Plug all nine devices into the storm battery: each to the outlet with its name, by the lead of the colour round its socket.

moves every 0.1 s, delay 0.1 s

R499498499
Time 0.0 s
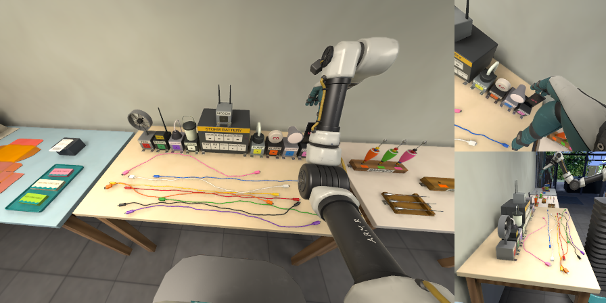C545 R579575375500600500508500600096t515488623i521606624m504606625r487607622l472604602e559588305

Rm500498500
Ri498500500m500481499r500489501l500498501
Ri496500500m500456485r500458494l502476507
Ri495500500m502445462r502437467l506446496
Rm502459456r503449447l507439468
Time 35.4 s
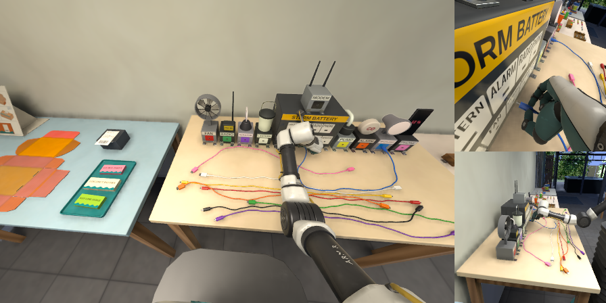C548 R595639381500591540600501499001t518534607i519556609m507545562r490543556l478542550e549614286

hold
hold
R499497501501501500500
R498497503501502500500
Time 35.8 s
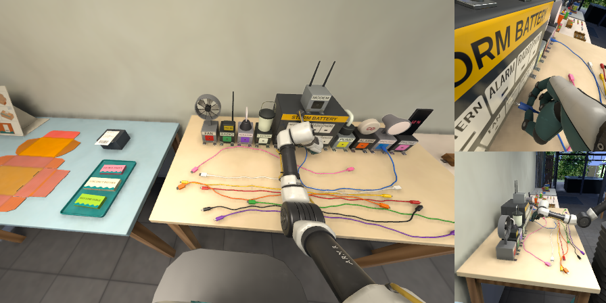C548 R595639381500591541600501499001t518534607i521556609m507545562r490543556l478542550e549614286

R498497504501502499500
R499498504t503511495
R500498503
R500498503
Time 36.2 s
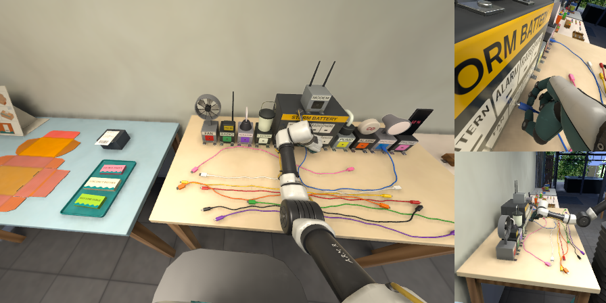C548 R595639383501591542600500497001t518534607i522556609m507545562r490543556l478542550e549613287

R499496502t503512494i499488492
R499494502t504515492i500486490
R499494503t504517491i500484489
Rt504519489i501482487
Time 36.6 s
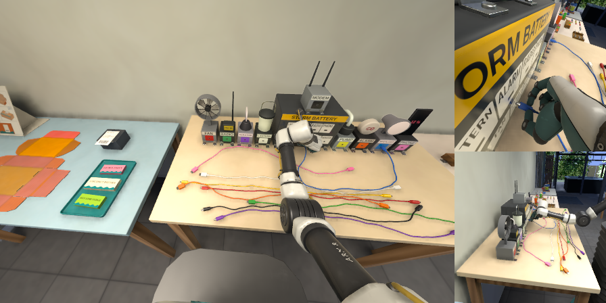C548 R595638384501591541600500497001t518534607i521555609m507545562r490543556l478542550e549612288

R498497502t504520487i503481486
Rt504522486i504480485
hold
hold
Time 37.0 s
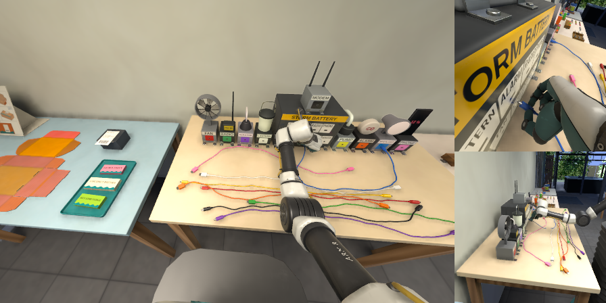C548 R595638384501591542600500497001t518534607i519555609m507545562r490543556l478542550e549612289

R499497499
R499497497
R499498495
R499498494
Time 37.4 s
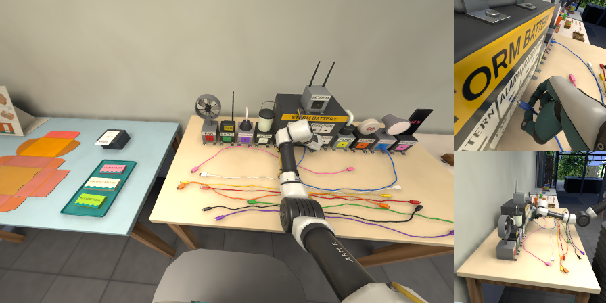C548 R595638384501591542600500497001t519534607i519555609m507545562r490543556l478542550e549612288

Rt503518490i504484489
Rt502514493i502488492m500501499r499501499
Rt502511494i502490494
hold
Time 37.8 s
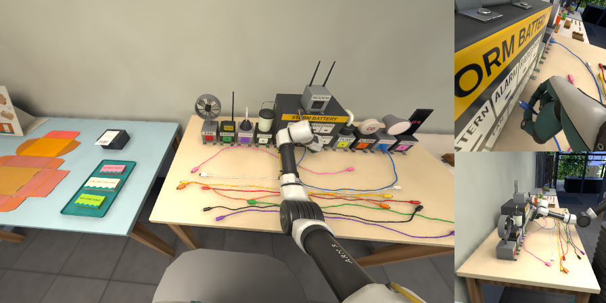C548 R595638382501591542600500497001t520534607i519555609m507545562r490543556l478542550e548613287

Rm500500501
hold
hold
hold
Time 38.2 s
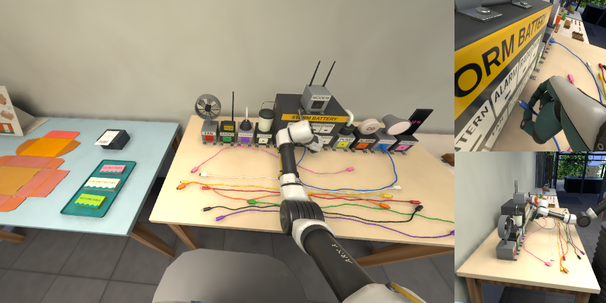C548 R595638382501591542600500497001t520534607i519555609m506546562r489544555l478542550e548613287

hold
R499503498499496501500
R500507497498492502500
R501506497498493501500
R500501499
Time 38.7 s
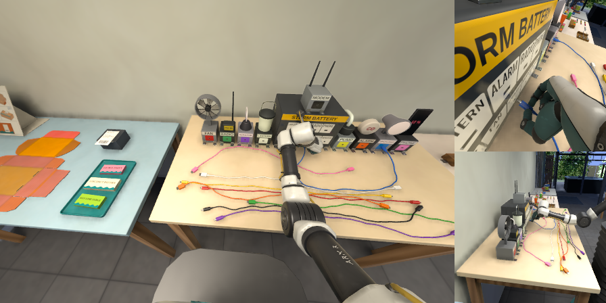C548 R595640382497592540600502503001t520534607i519555609m506546562r489544555l478542550e549614286

R498498500500499500500
hold
Rt500511494m500499500
hold
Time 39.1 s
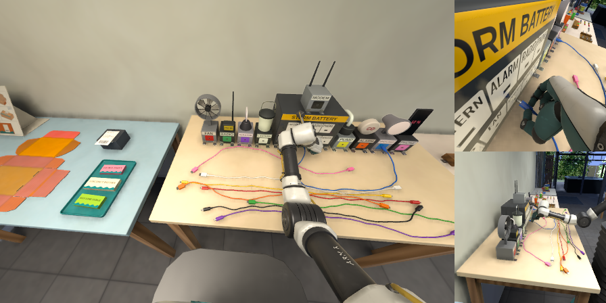C548 R595640382497592540600502505001t520534607i519555609m506546562r489544555l478542550e550614286

hold
R500498500500499500500
R500498502500498500500
R500498503
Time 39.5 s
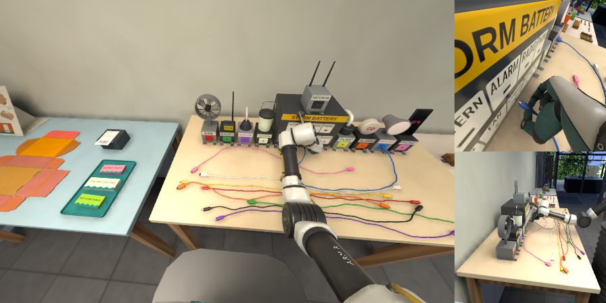C548 R595640382496592540600502505001t520534607i519555609m507545562r489544555l478542550e550614286

R499498503
R499498503
R499497503
R499494502501500499500
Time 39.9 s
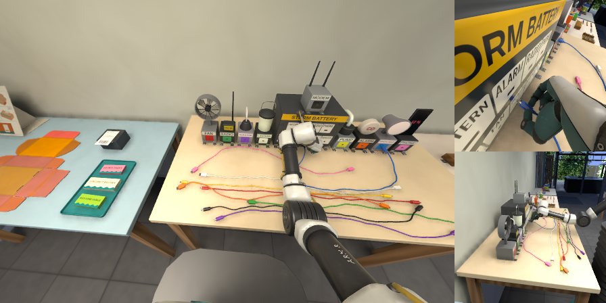C548 R595640384496592539600502506001t520534607i519555609m507545562r489544555l478542550e550613287

R499490501502500499500
Rt500512494i502489493
R498494502t501514492i503487491r500500501
Rt501516491i502484488
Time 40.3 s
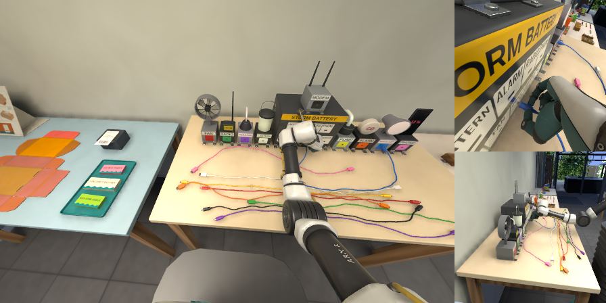C548 R596638384497591541600501506001t519535607i522557610m507545562r489544555l478542550e550613287

Rt502517490i501481486
Rt503519489i504480485
Rt503521487i505479484
hold
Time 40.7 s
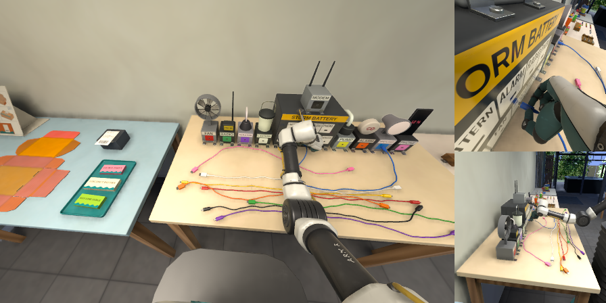C548 R595638385497591541600501506001t518535607i518556609m507545562r490544556l478542550e550612287

hold
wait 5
Rt503519488i505479485
R497497501
R497497502
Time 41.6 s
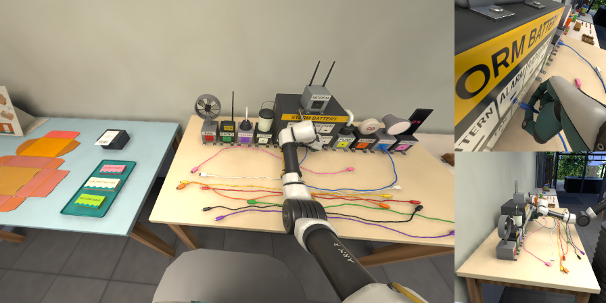C548 R595638385497591541600501506000t518535607i518556610m507545562r490544556l478542550e550612287

R496497503
R496496504
R496496504
hold
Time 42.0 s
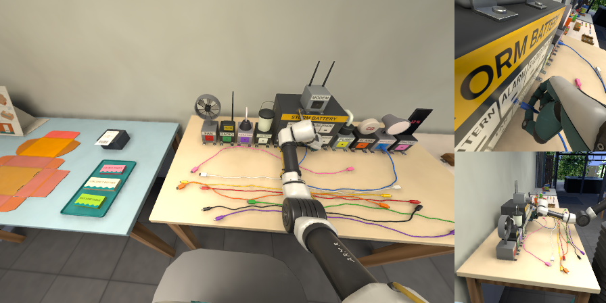C548 R595638385497591540600501506000t518535607i518557610m507545562r490544556l478542550e550612288

hold
hold
Rt503518489i505480485
hold
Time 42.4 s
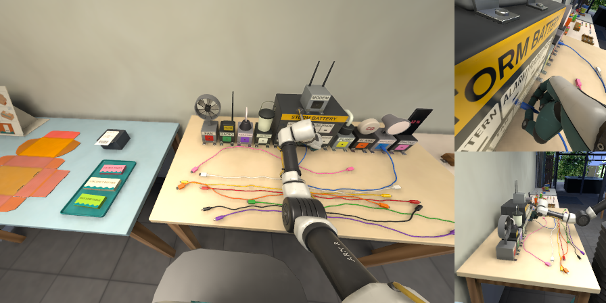C548 R595638386497591540600501506000t518535607i518557610m507545562r490544556l478542550e550612289

hold
hold
hold
hold
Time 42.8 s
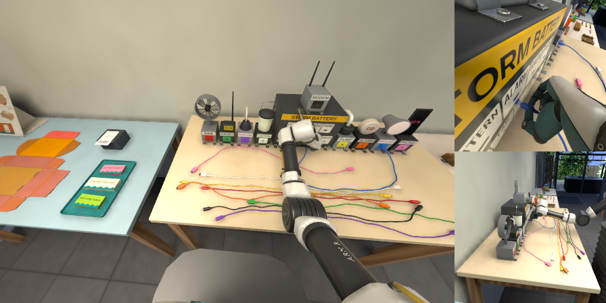C548 R595638386497591541600501506000t518535607i518557610m507545562r490544556l478542550e550611289

hold
hold
hold
hold
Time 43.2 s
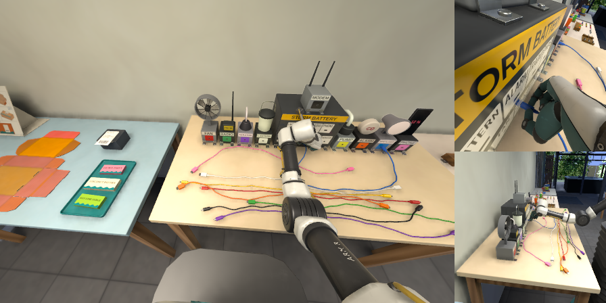C548 R595638386497591541600501506001t519535607i518557610m507545562r490544556l478542550e550611289

hold
R496497502
R496497503
R496497504
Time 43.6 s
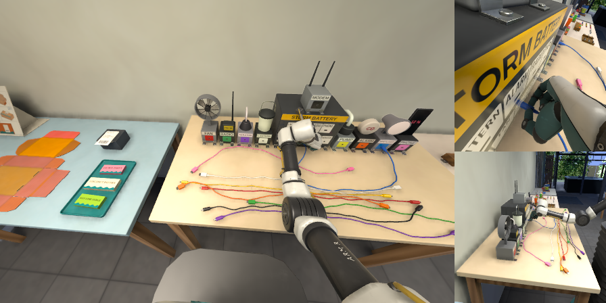C548 R595638386497591540600501506001t519535607i518557610m507545562r490544556l478542550e550611289

R496496505
R495496505
hold
hold
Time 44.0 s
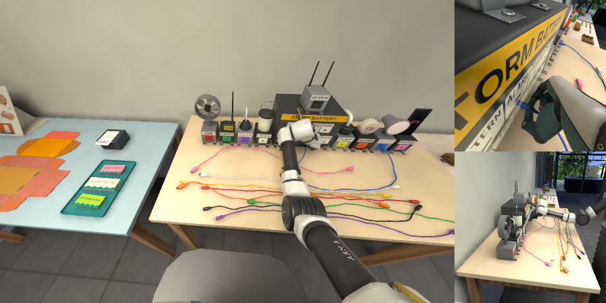C547 R595638387497591540600501506001t518535607i518557610m507545562r490544556l478542550e549611290

R498497503
R500497501t502514493i504484489
R501497501t500505498i501494497
Rt500499500i500501500
Rt500497501i499503500
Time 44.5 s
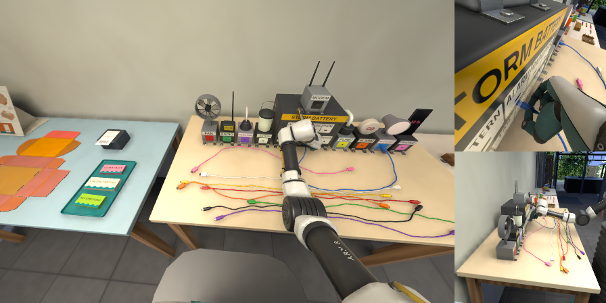C548 R595638387497591541600501506001t518535607i518557610m507545562r490544556l478542550e550611289

Rt501495501i499505500
Rt500493500i499508499m500499505r500498504l501498502
Rt500496499i500505498m500499506r500499504l501498505
Rt499500499m500501507r500499505
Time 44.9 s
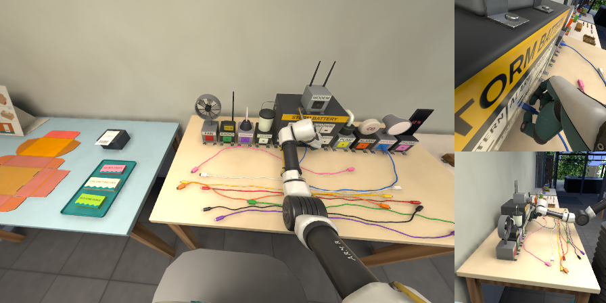C548 R596638387497591541600501506008t518530608i518562610m507544563r490543557l478541551e550611289

Ri500500499m500500506r500500502l500499506
Rt499502500i500499500m500500505r500498504
R499498498t500501500m500499504r500498504l500500504
R498496497
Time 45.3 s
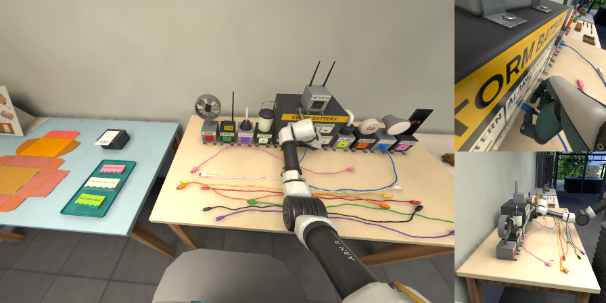C548 R596638387497591541600501506009t517530607i518564608m507544572r490542562l478539558e550611289

R498493494r500500502
R498487489
R498482484
R498478480
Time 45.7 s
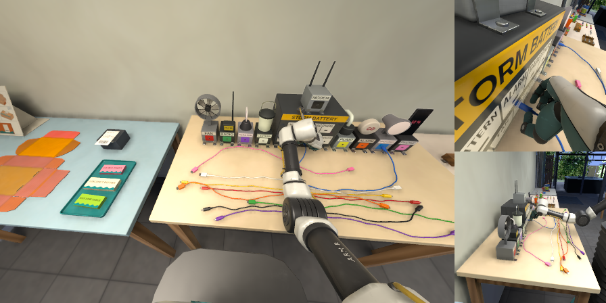C548 R595636385496591541600501506008t518530607i518564608m507543574r490540566l478539560e550612288

R497479479
R498485485
hold
hold
